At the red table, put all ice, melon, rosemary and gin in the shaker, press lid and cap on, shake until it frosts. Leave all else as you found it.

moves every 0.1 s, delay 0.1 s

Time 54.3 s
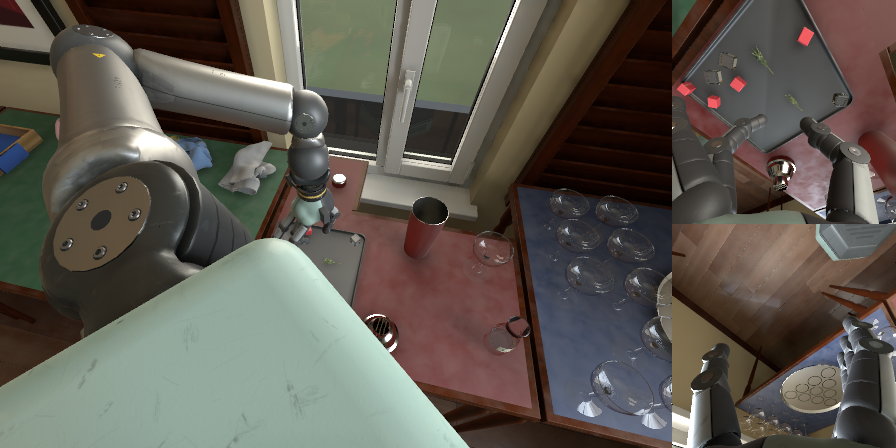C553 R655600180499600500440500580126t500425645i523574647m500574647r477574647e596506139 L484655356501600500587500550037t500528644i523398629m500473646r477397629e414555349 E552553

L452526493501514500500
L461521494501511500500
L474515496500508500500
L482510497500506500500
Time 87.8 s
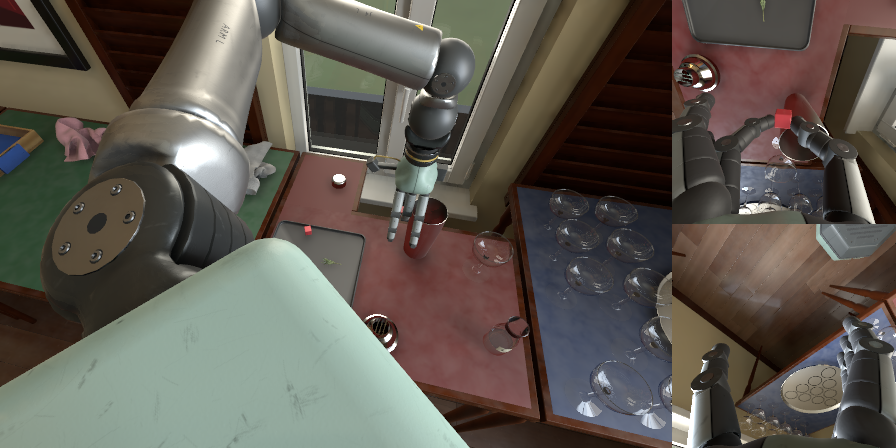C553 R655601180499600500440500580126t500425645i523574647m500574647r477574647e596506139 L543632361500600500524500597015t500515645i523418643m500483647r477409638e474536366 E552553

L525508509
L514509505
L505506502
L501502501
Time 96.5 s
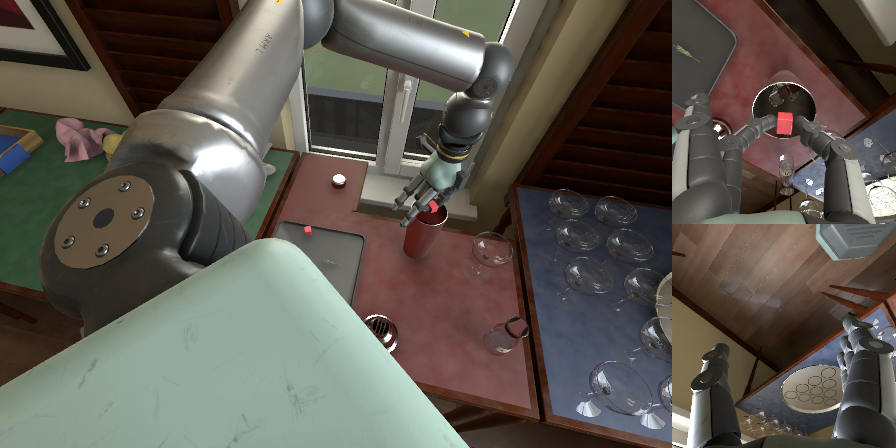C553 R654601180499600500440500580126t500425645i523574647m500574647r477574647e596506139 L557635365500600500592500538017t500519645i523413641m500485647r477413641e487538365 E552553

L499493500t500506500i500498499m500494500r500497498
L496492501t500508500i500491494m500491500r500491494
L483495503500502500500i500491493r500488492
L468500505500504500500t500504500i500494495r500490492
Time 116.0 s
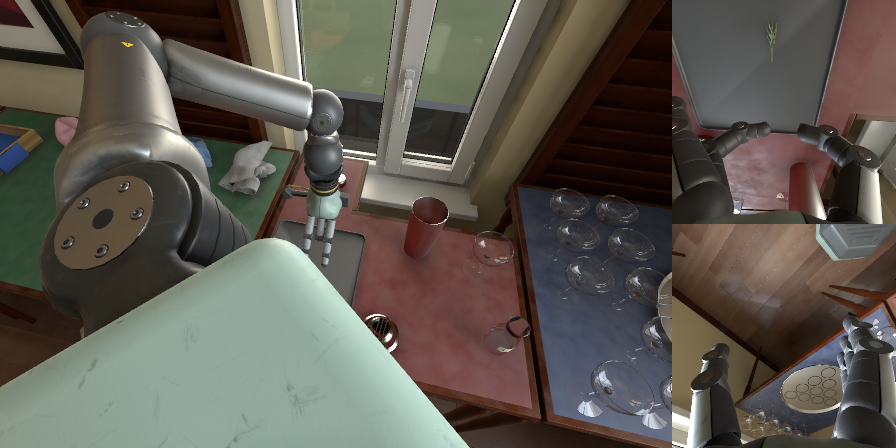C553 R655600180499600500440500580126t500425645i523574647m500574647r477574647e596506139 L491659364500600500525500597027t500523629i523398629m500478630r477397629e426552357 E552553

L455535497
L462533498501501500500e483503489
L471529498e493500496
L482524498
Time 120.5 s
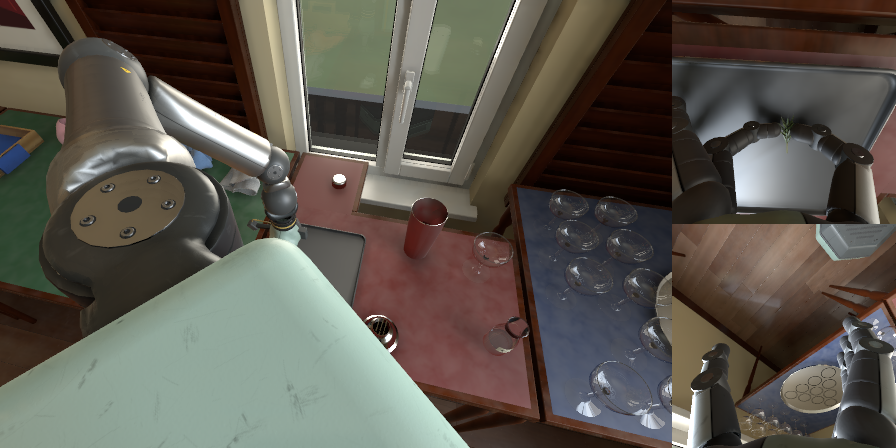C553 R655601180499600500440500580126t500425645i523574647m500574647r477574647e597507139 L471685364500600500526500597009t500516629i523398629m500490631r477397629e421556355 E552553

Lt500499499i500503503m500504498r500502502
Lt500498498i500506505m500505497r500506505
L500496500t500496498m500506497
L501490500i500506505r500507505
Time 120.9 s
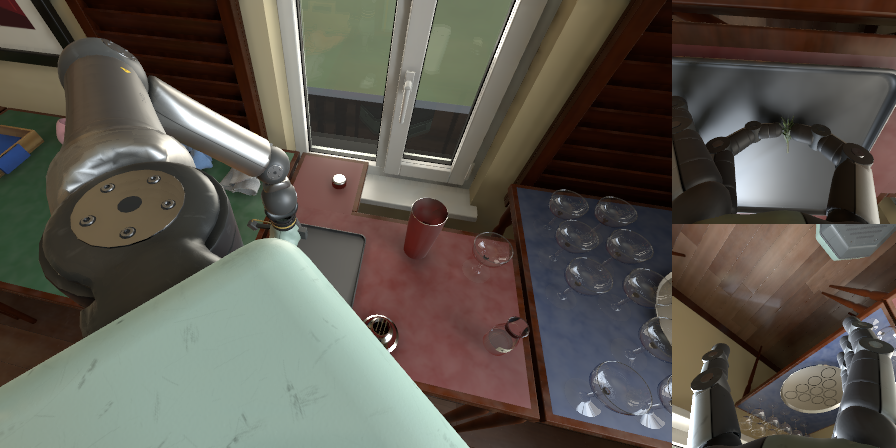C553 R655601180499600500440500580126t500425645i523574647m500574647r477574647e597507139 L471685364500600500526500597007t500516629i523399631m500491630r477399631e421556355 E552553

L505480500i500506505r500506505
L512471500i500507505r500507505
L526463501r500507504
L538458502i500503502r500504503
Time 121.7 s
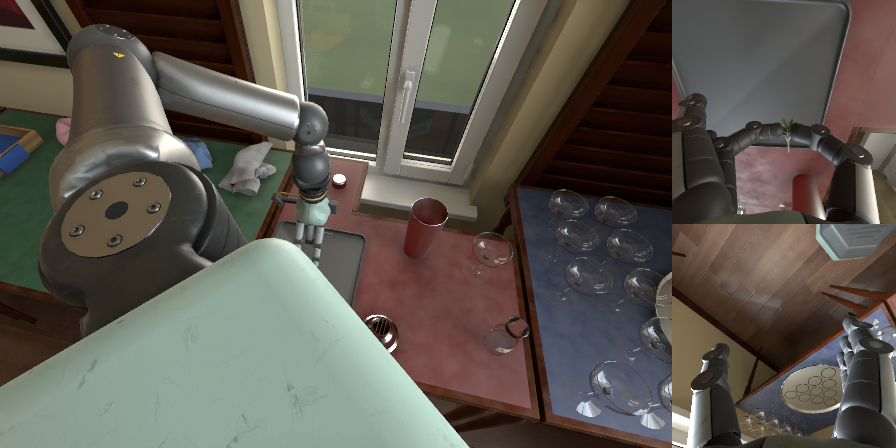C553 R655601180499600500440500580126t500425645i523574647m500574647r477574647e597507139 L495657364500600500526500597006t500515629i523413641m500492630r477415642e431552360 E552553

L553465503r500503501
L554467502
L556471502i500502501
L558475502e557479509
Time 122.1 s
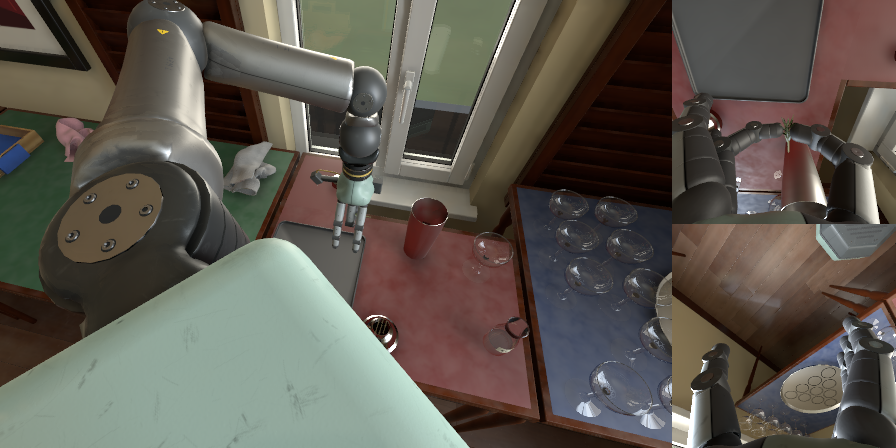C553 R655601180499600500440500580126t500425645i523574647m500574647r477574647e597507139 L515644365500600500526500597006t500515629i523416642m500492630r477418643e446548365 E552553

L559483502e562477504
L559489503e563480499
L550498502e553487496
L541503502
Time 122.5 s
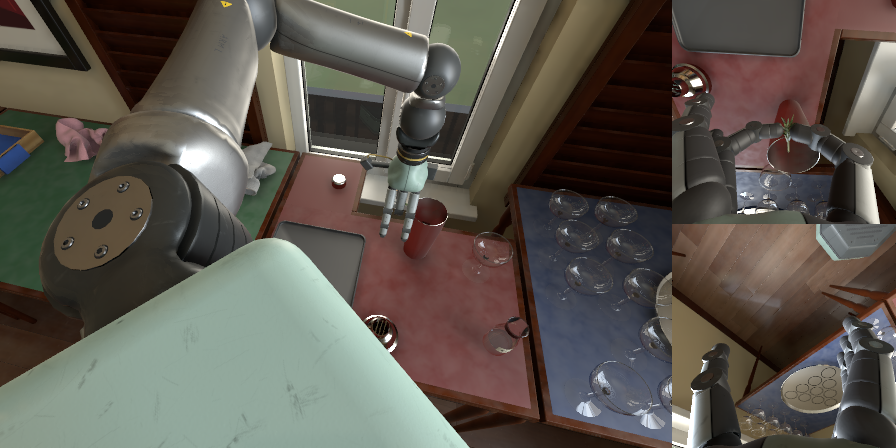C553 R654601180499600500440500580126t500425645i523574647m500574647r477574647e596506139 L544636366500600500526500597006t500515629i523417643m500492630r477418643e477538366 E552553

L526508501
L514510501
L505506501
hold
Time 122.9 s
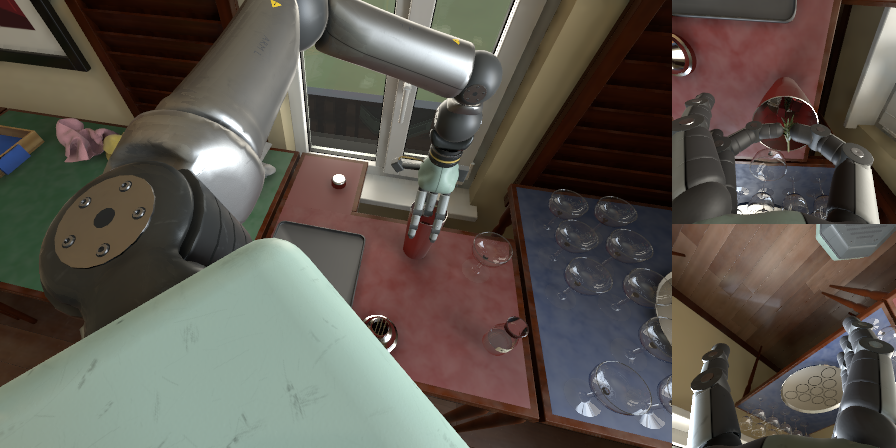C553 R654601180499600500440500580126t500425645i523574647m500574647r477574647e596507139 L554640366499600500526501597006t500515629i523418643m500492630r477418643e486539365 E552553

hold
hold
hold
hold
L498500501
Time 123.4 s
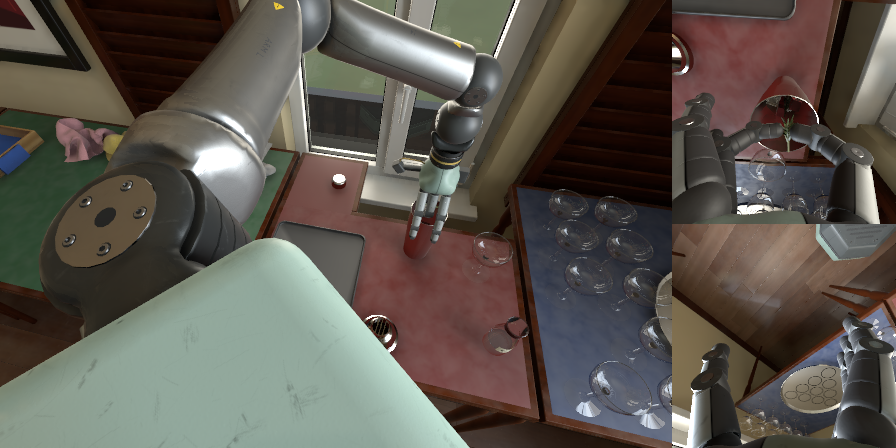C553 R654601180499600500440500580126t500425645i523574647m500574647r477574647e596507139 L555640366500600500526500597006t500515629i523418643m500492630r477418643e486540365 E552553

hold
hold
L498499500t500496498m500504499
L498498500t500498499m500502499
L499497500t500501500m500501500
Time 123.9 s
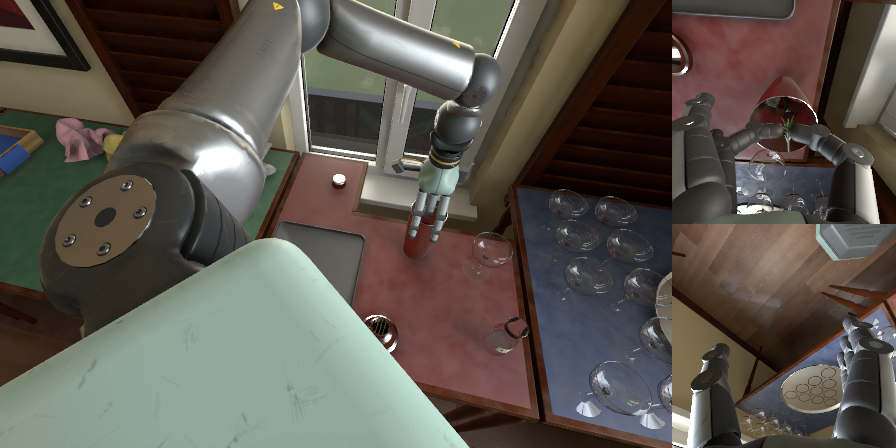C553 R654601180499600500440500580126t500425645i523574647m500574647r477574647e596507139 L554640366500600500526500597006t500515629i523418643m500491631r477418643e485539365 E552553

L499496500m500500499
L499496500m500499500
L499496499t500501500
L498495499t500502500m500498500
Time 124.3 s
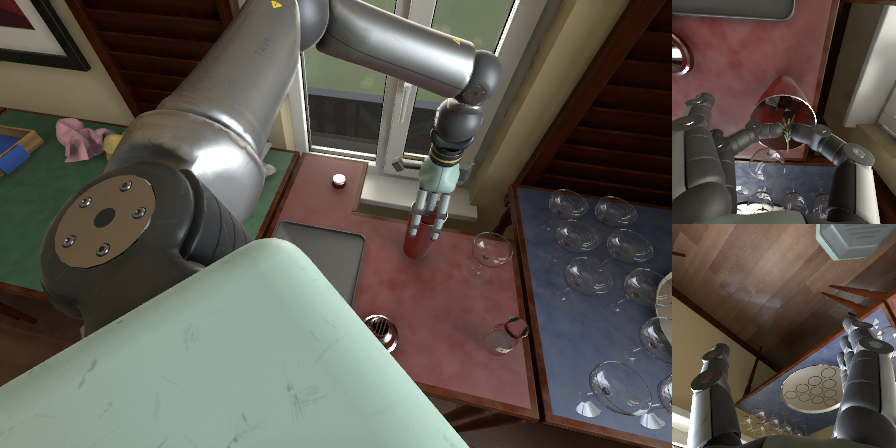C553 R654601180499600500440500580126t500425645i523574647m500574647r477574647e596507139 L554639366500600500526500597008t500516629i523418643m500491630r477418643e485539365 E552553

L498493500t500506500i500497499m500493500r500497499
L499491500t500508500i500489493m500489500r500489494
L499487500t500511501i500487491m500487500r500484490
L499485500t500512501i500488491m500487500r500485490
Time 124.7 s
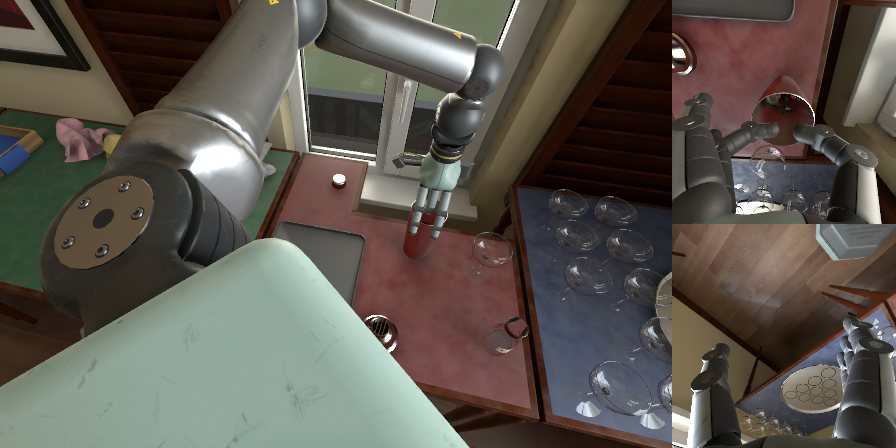C553 R654601180499600500440500580126t500425645i523574647m500574647r477574647e596507139 L554635366500600500526500597021t500522629i523412640m500483631r477413640e484537365 E552553

L499489499t500511500i500490492m500488500r500489492
Lt500507500i500492494r500493495
Lt500503500
hold
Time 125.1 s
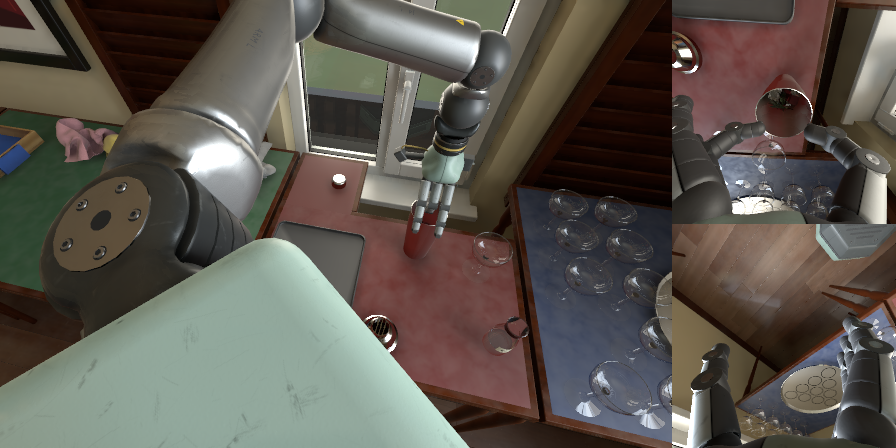C553 R654601180499600500440500580126t500425645i523574647m500574647r477574647e596507139 L554632366500600500526500597044t500532629i523400631m500471631r477398630e484536365 E552553

hold
Lt500505506i500503503m500495506r500502502
Lt500518515i500512510m500481514r500511508
Lt500533517i500522515m500466516r500520513
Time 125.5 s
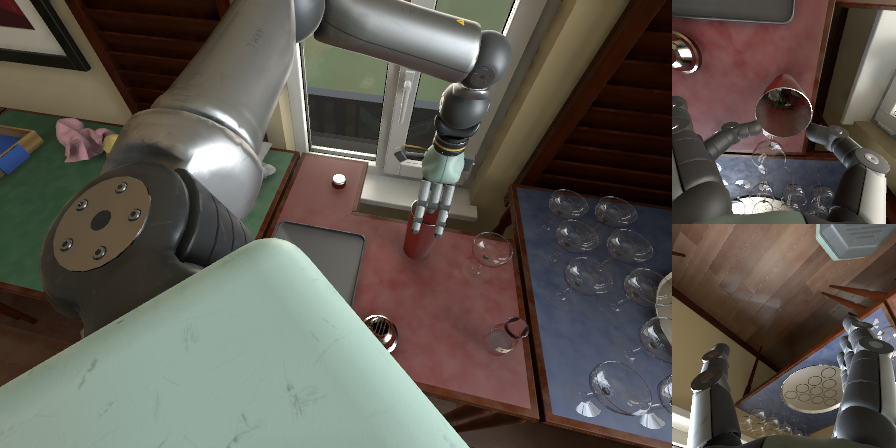C553 R654601180499600500440500580126t500425645i523574647m500574647r477574647e596507139 L554632366500600500526500597056t500537635i523400632m500464637r477402634e484536365 E552553

Lt500533512i500524514m500463510r500519512
Lt500529503i500518509m500475503r500512506
Li500510504r500503501
Lt500508498m500496500r500498498
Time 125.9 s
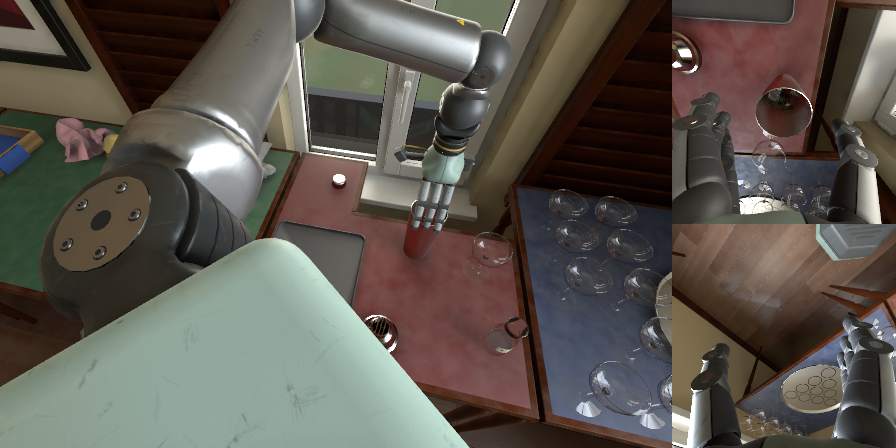C553 R654601180499600500440500580126t500425645i523574647m500574647r477574647e596507139 L554632366500600500526500597125t500571647i523423646m500428647r477425648e484536365 E552553

Lr500496497
L499499498500500499500t500499499i500503500m500502500r500501498
L503500489499503494500t500496499i500506500m500507500r500504498
L507500477497506489500t500492500i500508500m500510500r500508498
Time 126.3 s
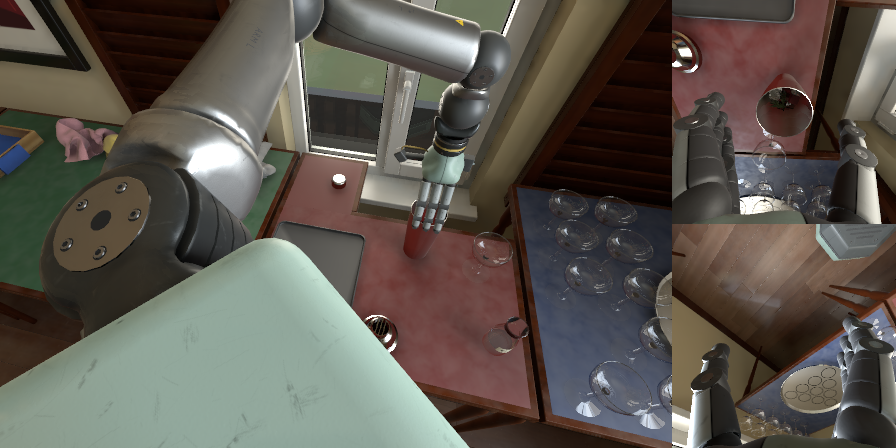C553 R654601180499600500440500580126t500425645i523574647m500574647r477574647e596507139 L555632364503600499528500596126t500573645i523429647m500429647r477429649e482536365 E552553

L512503462494509483500t500490500i500510500m500510500r500509498e474509505
L516506452492511478500t500489500i500510500m500510500r500508499
L518511447490512476500t500491500i500511500m500510500r500509500
L518516448489512476500t500493500i500511500m500510500r500509500
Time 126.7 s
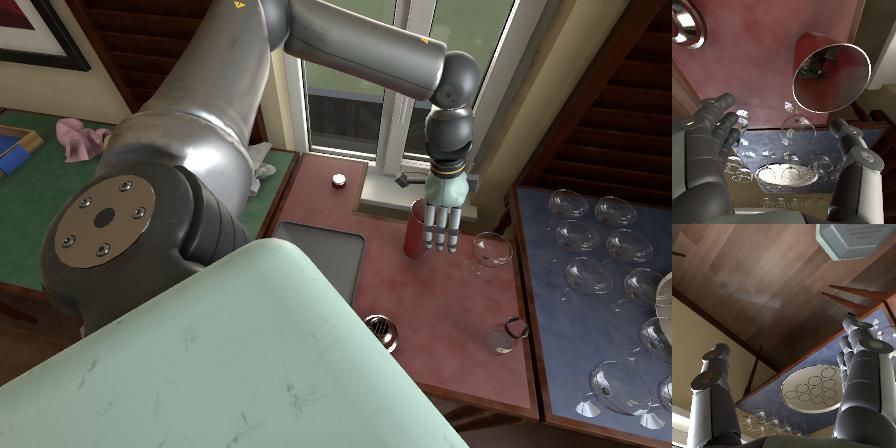C553 R654601180499600500440500580126t500425645i523574647m500574647r477574647e596507139 L563635345531594486542500591103t500562645i523441647m500441647r477440647e470543368 E552553

L517524452488512477500t500494500i500511500m500510500r500511500
L516532455486513477500t500494500i500504500m500509500r500510500
L515538460485513477500t500493500i500505500m500504500r500504500e496538498
L513542464485512478500t500492500i500504500m500503500r500504500
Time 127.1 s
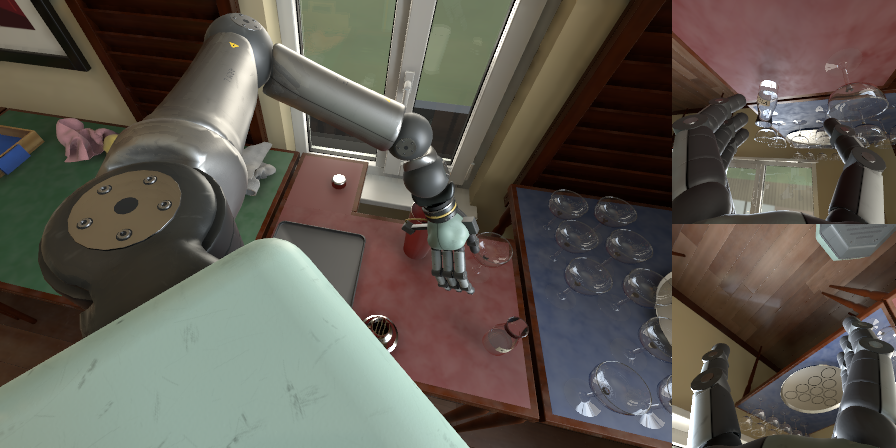C553 R655601180499600500440500580126t500425645i523574647m500574647r477574647e596507139 L571647325553575461558501581087t500556646i523449647m500452647r477451647e465558368 E552553

L512539470489508484500t500502500i500502500m500500499r500500499
L510531476494504491500t500498500i500503500m500504500r500504500
L509522482t500500499i500501500m500501500r500501500
L507515487t500495499
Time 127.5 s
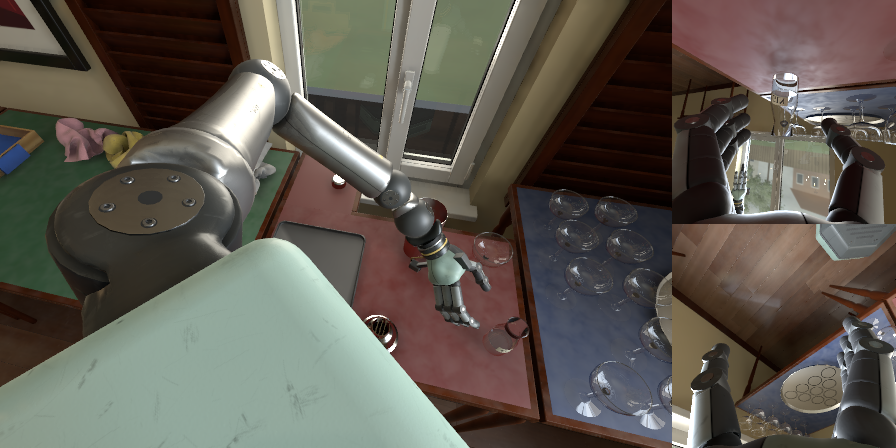C553 R654601180499600500440500580126t500425645i523574647m500574647r477574647e596507139 L576661314560562449565500576082t500553646i523453647m500454647r477453647e471571365 E552553

L504507493t500497500i500501500m500501500r500501500
L500502498t500494500i500503500m500503500r500503500
Lt500498500i500501500m500499500r500500499
Lm500499500r500499500
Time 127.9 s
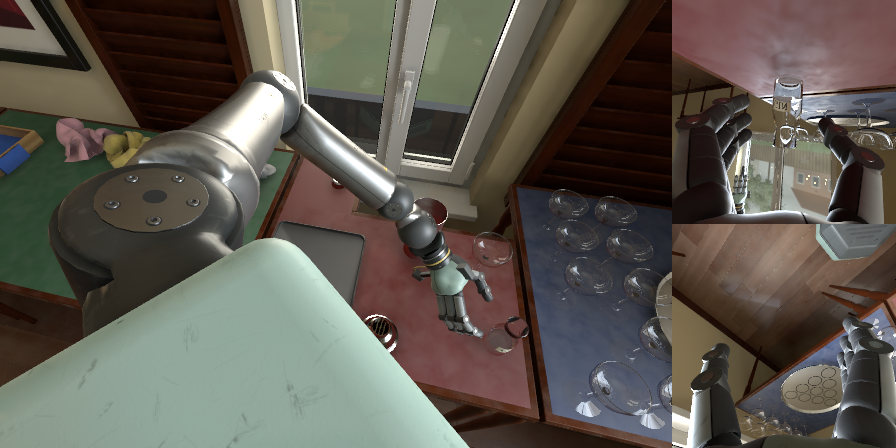C553 R654601180499600500440500580126t500425645i523574647m500574647r477574647e596507139 L577663312560562449565500576077t500549645i523454647m500455647r477454647e473572365 E552553

L500501499i500501500m500501500r500501500
L506506494500501500500t500496500i500505500m500504500r500505500
L512512488r500505500
L516517485t500495500i500505500m500505500r500505500
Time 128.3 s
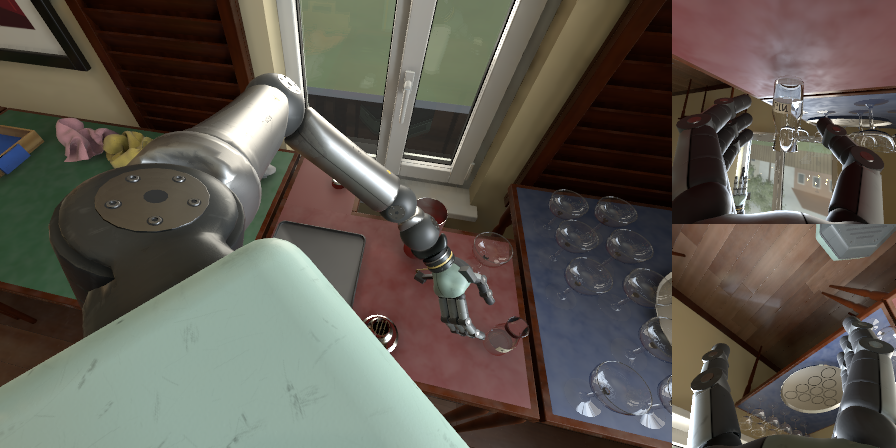C553 R655601180499600500440500580126t500425645i523574647m500574647r477574647e596507139 L580666310560562448566500575073t500547645i523457647m500457647r477457646e477575364 E552553

L517519484i500503500m500504500r500504500
L516517485t500496500
L514514487t500499500m500501500r500501500e522512491
L510510491t500495500i500503500m500503500r500503500
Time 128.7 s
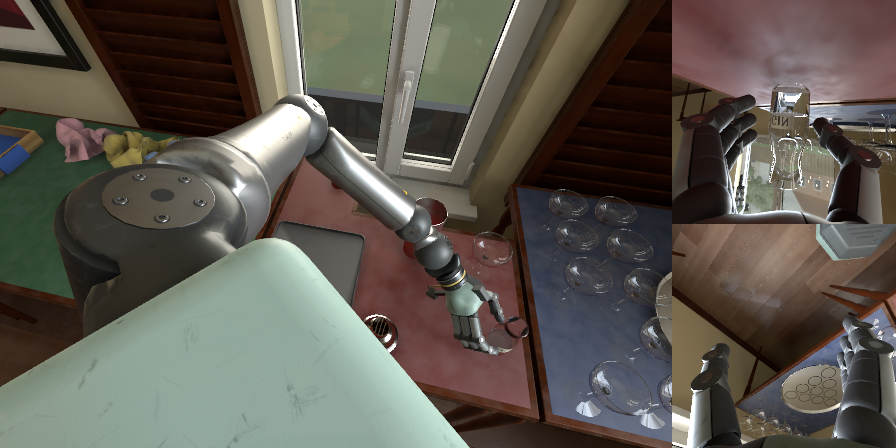C553 R654601180499600500440500580126t500425645i523574647m500574647r477574647e596507139 L587673303559562448566500575066t500543645i523460647m500460647r477460647e486581360 E552553

L506507494t500498500i500501500m500501500r500501500
L503504497t500497500i500502500m500502500r500502500
L501502498t500499500i500499500m500499500r500499500
hold
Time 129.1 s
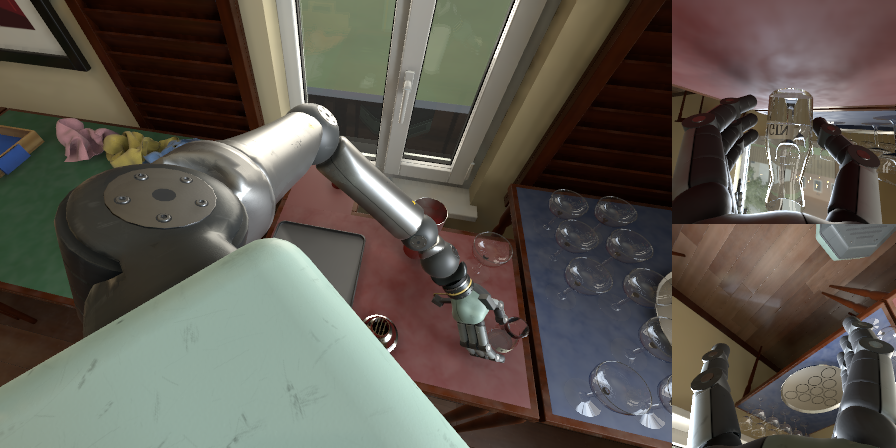C553 R654601180499600500440500580126t500425645i523574647m500574647r477574647e596507139 L589676301560562448565500576063t500542645i523461647m500461647r477462647e489583358 E552553

hold
hold
Lt500500499i500504500m500504500r500504500
Li500505500m500505500r500505500
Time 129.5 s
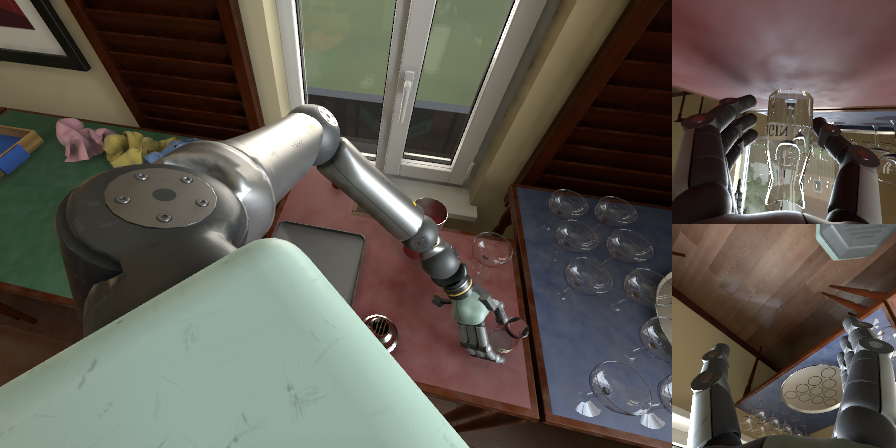C553 R654601180499600500440500580126t500425645i523574647m500574647r477574647e596507139 L589676301560562449565500576063t500542645i523461647m500461647r477461647e489583358 E552553

Li500505500
Li500505500m500505500r500505500
Lt500500501i500505500m500505500r500505500
Li500505500m500505500r500505500
Li500505500m500506500r500505500
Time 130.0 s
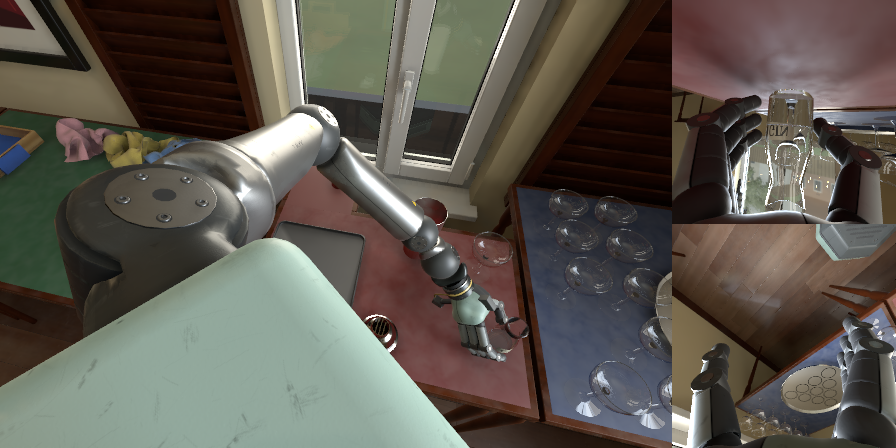C553 R654601180499600500440500580126t500425645i523574647m500574647r477574647e596507139 L589676301560562448565500576057t500542645i523468647m500467647r477468647e489583358 E552553

Li500505500m500506500r500505500
L499499500i500505500m500506500r500505500
Li500505500m500506500r500505500
Li500505500m500506500r500505500
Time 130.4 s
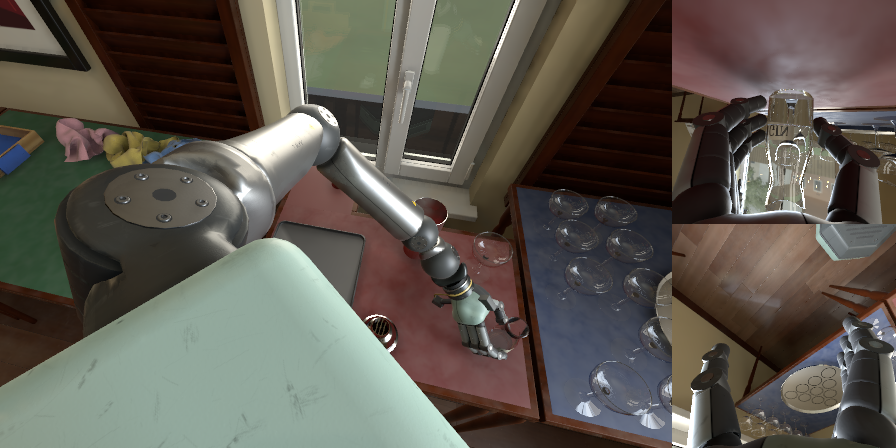C553 R654601180499600500440500580126t500425645i523574647m500574647r477574647e596507139 L589676301560562448565500576052t500543645i523473647m500473647r477473647e489583358 E552553

Li500506500m500501500r500505500
Li500505500m500500499r500505500
Li500506500r500505500
Li500501499m500502499r500501499
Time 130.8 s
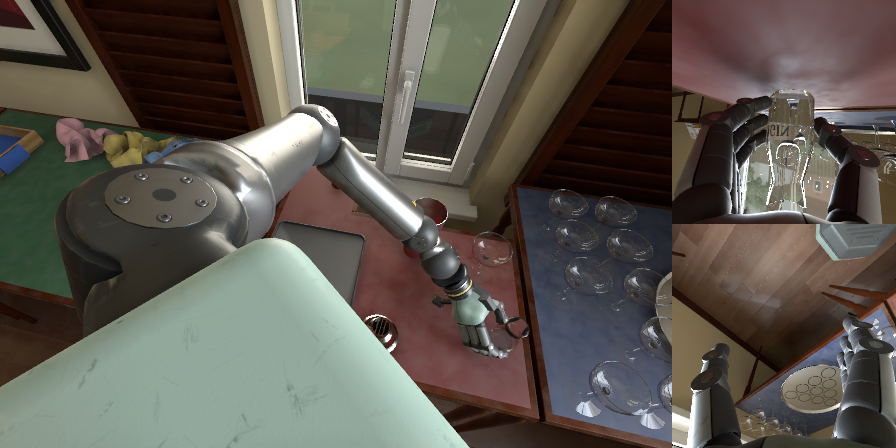C553 R654601180499600500440500580126t500425645i523574647m500574647r477574647e596507139 L589676301560562448565500576051t500543645i523478647m500474647r477477647e489583358 E552553

Lt500493499i500503499m500506499r500503499
Lt500486498i500505498m500508498r500506498
Lt500481497i500508498m500510498r500508498
hold
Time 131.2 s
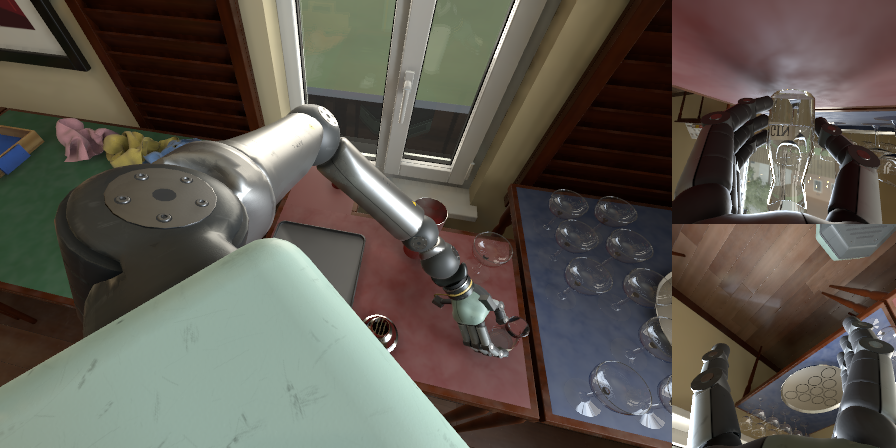C553 R654601180499600500440500580126t500425645i523574647m500574647r477574647e596507139 L590676301560562449565500576049t500542645i523479647m500476646r477478647e489583358 E552553

L498498500i500509498m500510498r500509498
L498492500
L497482501
L493470506
